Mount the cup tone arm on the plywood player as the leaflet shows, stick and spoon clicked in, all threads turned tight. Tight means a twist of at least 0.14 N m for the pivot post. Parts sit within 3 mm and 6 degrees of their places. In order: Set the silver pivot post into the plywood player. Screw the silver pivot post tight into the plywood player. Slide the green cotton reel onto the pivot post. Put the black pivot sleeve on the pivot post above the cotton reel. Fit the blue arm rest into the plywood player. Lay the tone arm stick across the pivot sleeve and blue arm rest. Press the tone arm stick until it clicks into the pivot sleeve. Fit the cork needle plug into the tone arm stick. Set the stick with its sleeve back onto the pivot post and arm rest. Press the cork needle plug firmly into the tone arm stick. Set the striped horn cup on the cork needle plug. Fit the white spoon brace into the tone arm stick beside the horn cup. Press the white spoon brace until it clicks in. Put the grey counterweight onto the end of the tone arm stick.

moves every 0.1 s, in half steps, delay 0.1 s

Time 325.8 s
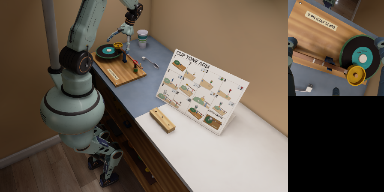C543 R467688566465592484452497588142t500411643i577544643m423544643e456578515

R493494500510470513500
R494494502510470513500
R492494503510472513500
R492496503510472513500
R493496500511472512500
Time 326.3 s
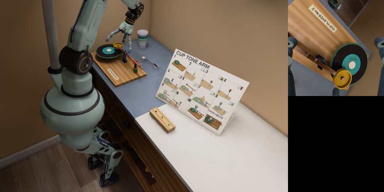C543 R465686567459589482429481568142t500411643i577544643m423544643e457579517

R494498502511472512500
R494500502510474513500
R494508502508480511500
R496514501506486508500
R497512500
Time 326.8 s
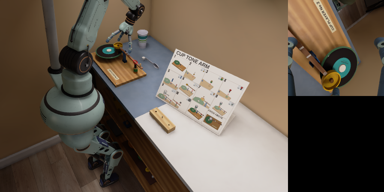C543 R463686567454587480419468549142t500411643i577544643m423544643e458581519

hold
hold
hold
R498514501498500497500
R497526502496500495500
R498524501
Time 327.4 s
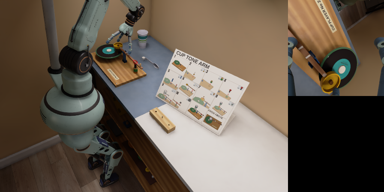C543 R463688567454586479418467546142t500411643i577544643m423544643e459582520

R500516500502500499500
R500512500502500503500
R498512501502502506500
R498516501502502509500t500501500
R499522498
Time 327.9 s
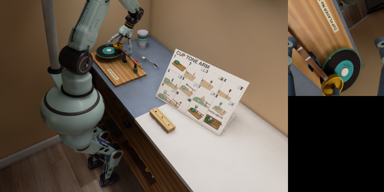C543 R462692568455587479417469547142t500410642i577544643m423544643e460583522

R499524496500500510500t500503501
R498526494500502513500
R498528494501504514500
R497532492501504517500t500502502
R495536494499502518500t500502502
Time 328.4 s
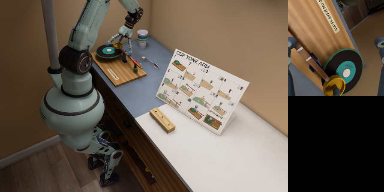C543 R462693568457587476417472548142t500411642i577544643m424546642e460584523

R494538492500504520500m498497501
R494538492500506520500
R494540495
R492538493m499494501
R490538493501500522500t500502502
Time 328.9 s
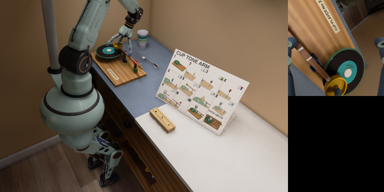C543 R463693568457587475418474550142t500411642i577544643m425550642e460585524

R490538490501496522500m498493501
R492538486501496522500m498492501
R495538484m498491502
R498538484t500503502m499490502
R499540486500504523500t500503502
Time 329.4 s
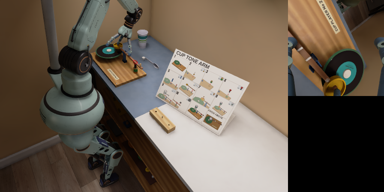C543 R462693568458587474416474548142t500411643i577544643m422548641e459585524

R500540487500508523500m500489503
R498540491500510523500m500488503
R498540494500510523500m500487503
R495538494m499486503
R494538495t500502501
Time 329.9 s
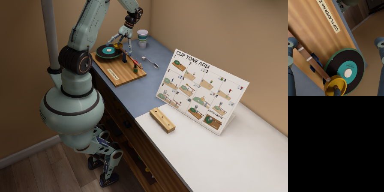C543 R463693568458587475417474550142t500412643i577544643m424548642e460585524

R492540493500504523500m498485503
R493540490500500523500
R494540489m497485502
R497534490499502518500
R498506494501498512500t500505503m498485502
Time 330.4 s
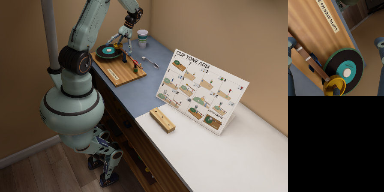C543 R462693568457587476417473549142t500410642i577544643m423546643e460585524

R498474497504496505500
R499466498506498505500
R500474497510500510500t500499500m502504500
Rt500497499m501509499
R502498499t500497498m501510498
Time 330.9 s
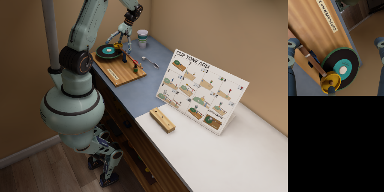C543 R462688568456588479416469546142t500414645i577544643m421532644e458581519

R500500500501500502500m501508499
Rm501505499
hold
hold
Rt500501500i499500500m501500500
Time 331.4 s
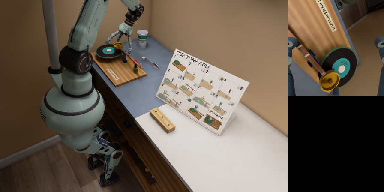C543 R462687568455587481417467545142t500411643i577544643m423544643e458581519

Rt500503502i497499502m503498502
Rt500506503i496498503m504497503
Rt500506503i495497503m505497503
Rt500504502
hold
Rt500501501
hold
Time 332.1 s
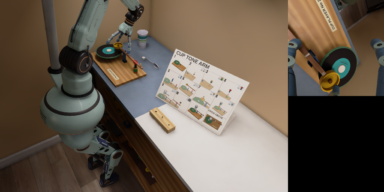C543 R462687568455587480417467545142t500418646i571541646m429541646e458581519

R500496500t500506501i494496501m506496501
R501476502t500512500i489493500m512493500
R501452504503502498500t500511500i489494500m511494500
R504428512512506486500t500509500i490495500m510495500
R507414520520510477500t500506500i490494500m510494500
R511424527530512470500t500506500i490494500m510494500
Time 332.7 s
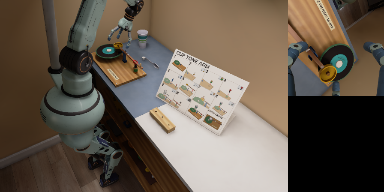C543 R463677569459590485417469546122t500430647i559534647m441534647e455576513

R514444535536516465500t500506500i490494500m510494500
R513458538538518464500t500507500i496498500m504498500
R513466540538518464500t500508500i496498500m504498500
R518470547539520465500t500508500
R522472556540520470500t500498500i497498500m503498500
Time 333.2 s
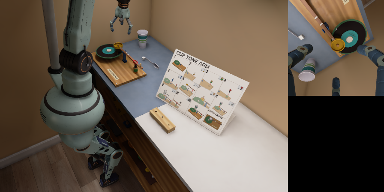C543 R467663578485598516416479550099t500439647i548528647m452528647e443565495

R529478568533522477500t500501500i491495500m509495500
R536490583522526489500t500503499i499499500m501499500
R539512591501526502500
R539530591481524512500
R540546585465522517500
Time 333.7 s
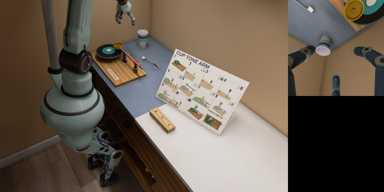C543 R476658600511591540426481564087t500446646i544525647m456525647e443566500

R539556578458520517500i501501500m499501500
R541560567464516512500
R545556559473512508500
R548552549482508506500
R548552544488506504500
